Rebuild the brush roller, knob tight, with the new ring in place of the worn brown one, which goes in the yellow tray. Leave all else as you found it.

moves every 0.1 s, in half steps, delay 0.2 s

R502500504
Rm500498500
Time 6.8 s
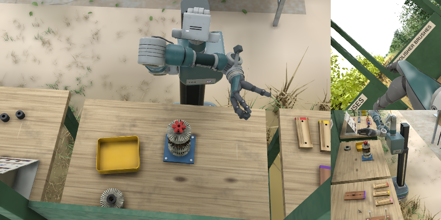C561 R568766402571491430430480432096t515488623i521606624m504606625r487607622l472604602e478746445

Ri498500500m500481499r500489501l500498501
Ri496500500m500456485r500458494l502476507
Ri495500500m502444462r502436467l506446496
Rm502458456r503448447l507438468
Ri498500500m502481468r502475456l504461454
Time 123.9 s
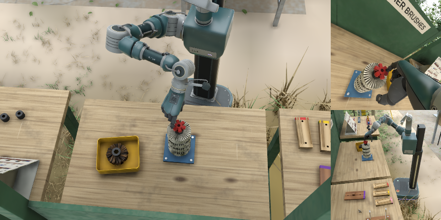C561 R499822421500600500458500409047t515506624i517592625m506544574r490540566l478539560e441780491

R561500498500486500500i501492501
R554500470500484500500i503494501
R529502449500484500500
R502502442502486499500
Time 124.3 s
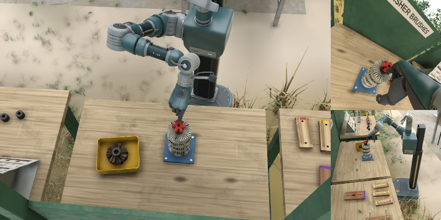C561 R508822426500600500467500406043t515506624i513584625m506544574r490540566l478539560e442778491

R469502453502486499500i501505500
R447502467500486500500i500507500
R436502495500488500500i499508500
R437502521500488500500
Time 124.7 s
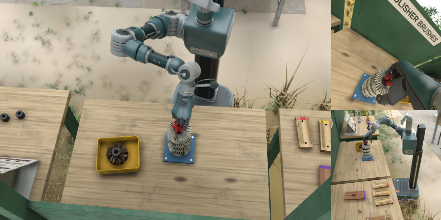C561 R508822416500600500478500403042t515506624i517583626m506544574r490540566l478539560e445781487

R458500546500488500500i498503499e449510546
R481500558500488500500i498500499e458502546
R513498556500488500500i498498500
R536498545500486500500i499495500
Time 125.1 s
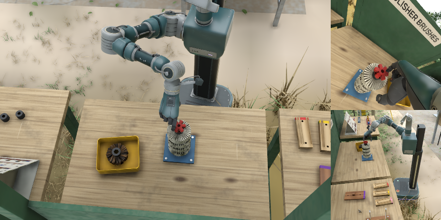C561 R497823419500600500485500401046t515506624i516591625m506544574r490540566l478539560e434785494

R553498519500486500500i501493501
R562500495500486500500i503493501
R551502467500486500500
R528502447501484502500
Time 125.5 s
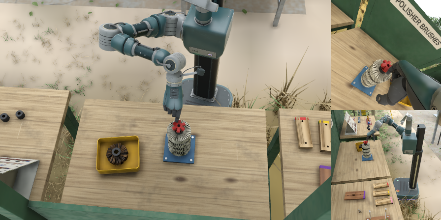C561 R502823428500600500495500400043t515506624i513585625m506544574r490540566l478539560e432784497

R495502443500486500500i502505500
R467504447502486499500i501508500
R444504469502488499500i500509500e475520514
R435502493500488500500
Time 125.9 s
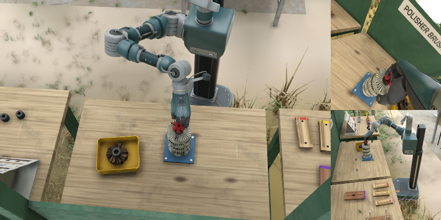C561 R507823418500600500506500400042t515506624i517582626m506544574r490540566l478539560e437786491

R442498523498488501500i498504500
R459500544500488500500i498500500
R486500555500488500500i498498500
R513500556500486500500i499495500
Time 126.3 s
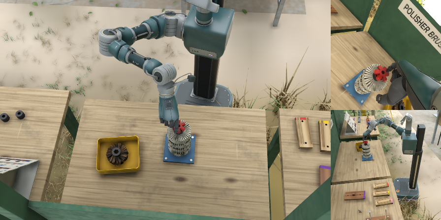C561 R495823418500600500515500401047t515506624i516593625m506544574r490540566l478539560e431790496

R541500540500486500500i500493500
R558498519500486500500i502493500
R561500489503486501500i502496500
R549502464503484501500i502501500e531496461
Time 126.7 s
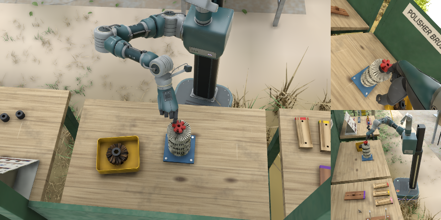C561 R496823427500600499523499403044t515506624i513587625m506544574r490540566l478539560e426792501

R523502445500484500500i502504500
R494504439500486500500i501508500
R464504446500488500500i500509500
R444504464500488500500i498507500
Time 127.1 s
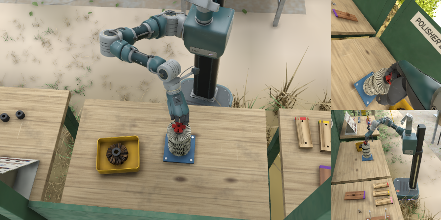C561 R505823421500600500534500406041t515506624i517581625m506544574r490540566l478539560e431791494

R445502490500490500500i498504500
R456500505500492500500
R471500498500490500500i498499500
R476500478500488500500i497496500
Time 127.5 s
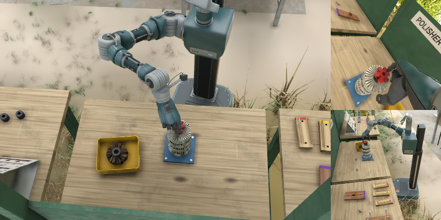C561 R495824415500600500542500409047t515506624i517592625m506544574r490540566l478539560e429795494

R495500465501482502500i497493501
R522500467500476500500i499495501
R552498489500468500500i501497500e527504468
R563500512500466500500i501499500e520502477
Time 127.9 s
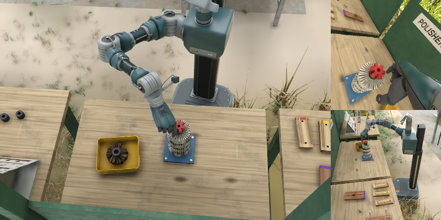C561 R491824411500600500549500413046t515506624i514590625m506544574r490540566l478539560e429798494

R546498518500476500500
R520498510500490500500
hold
hold
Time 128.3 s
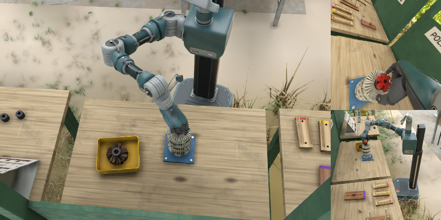C561 R501824411500600500566500425045t515506624i515587625m506544574r490540566l478539560e433799489

hold
Rt500502500i500498500
Rt500507500i500493500
R503500501t500511500i500489500
Rt500511500i500488500
Rt500510500i500488500
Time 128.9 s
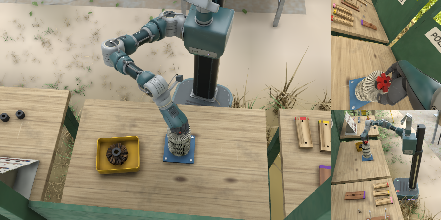C561 R501823411500600500567500426039t515510624i515583626m506544574r490540566l478539560e433799488

Rt500509500i500487500
Rt500509500i500487500
Rt501510500i500492499
Rt501502500
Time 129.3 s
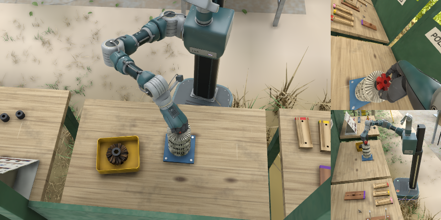C561 R501823411500600500567500426024t514520625i515574626m506544574r490540566l478539560e433799488

Rt502512497i502482495m500500499r500500499l500500499
Rt503525492i504469490m501500497r500500497l501500497
Rt504536487i506460484
R501498502498504501500m500500497r500500497l501501497
R501498502498530501500t505535487m500500497r500500497l501501497
R501498502498562501500m500500497
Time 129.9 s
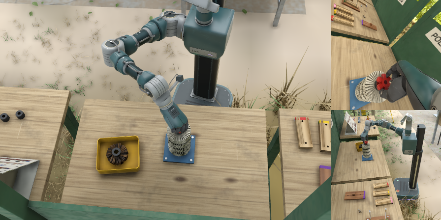C561 R501824411500600500567500426019t514523624i515570626m507544572r490540564l479539557e433799488

R501498502500580500500i505462484m500500497r500500497l500500498
R501496502498586501500t508535487m500500497r500500497l500500498e519446507
R500496500499588503500
R498496501499588503500t511535487i505461483m500500497r500501498l500501498
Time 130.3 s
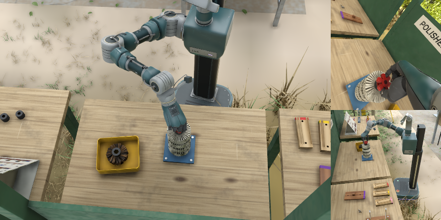C561 R502824411501600500539500408018t511524624i517570626m507544568r490540561l479540554e434794490

R496494502499594503500e557448480
R496494502499596503500t515536486m500500497r500501498
R496494502499570503500
Rt520536487m500501498r499501499l500501499
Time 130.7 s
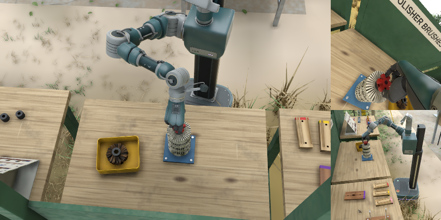C561 R502824411501600500481500402017t506524623i518569626m506544565r490541558l479541552e441784488

R494492505501514502500t524536487i503462483
Rt525536487m500501500r500502499
Rt526536486
R495492504503506501500t519531490i501466486
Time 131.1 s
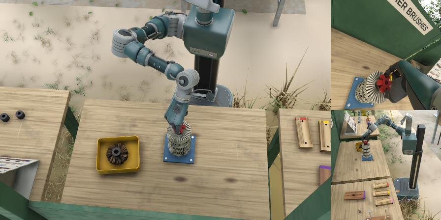C561 R502824411501600499455499411016t502525623i520568626m506545562r490541556l478542551e447780486

R495492504503494501500t509512499i500487497r500499500
R495492504503482501500t499500500i500501500
R495494504501484502500t498499500
R497494504501494502500t496499499i499501500
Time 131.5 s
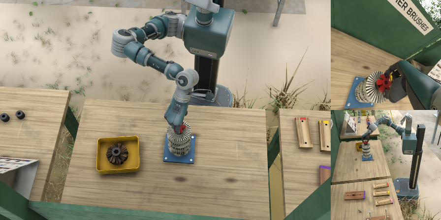C561 R502824411501600499456500410017t504525623i520568626m506545563r490543556l478542551e446781487

Rt496499499i500501500
Rt497495499i499504500m500499501r499500501l500500501
Rt503490500i498510499m500499505r500498503l500499504
R498494501t508484500i498518498m500498507r500499506l500499503
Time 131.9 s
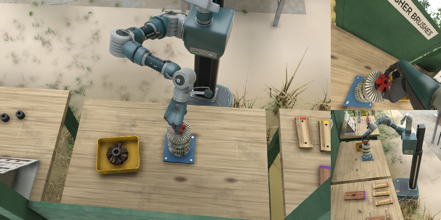C561 R502824411500600500465500406022t505521624i520572627m506545563r490542556l478542551e444782487

R498478501t510482500i497524497m500498507l501498505
R499458503498500496500t506484500i495528496m500500506r500500503l500499503e502484510
R500442509496500486500t503485500i496514499m500501504r500500502l500500503e488486521
R498440519491500476500t501487500i498507500m500501503r500500502l500500502e468496530
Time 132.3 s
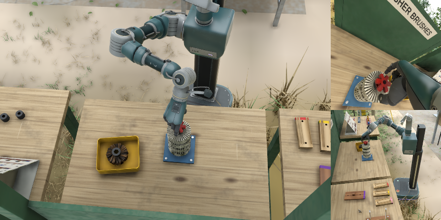C561 R501823411500600500464500407039t510510624i519584626m506543568r490540560l478541554e445781487

R494446529487500468500t501491499i500501500r500500502
R494450540487500467500r500500502
R496456548487500467500r500500502l501500501
R496460553486500465500r500500502
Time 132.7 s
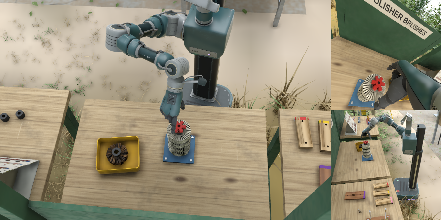C561 R501811414515599494465500406071t515489623i515606624m506544574r490540564l478540558e439780493

R495466555487500467500
R495472555489500468500l500499501
R497478546490500474500
R500486533493500481500
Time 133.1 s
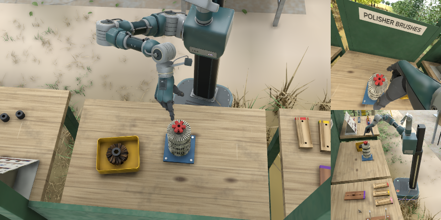C561 R500803423536592486464500407070t515488623i515601625m506544574r490540566l479540559e427784504

R502494519498500490500e486506522
hold
hold
hold
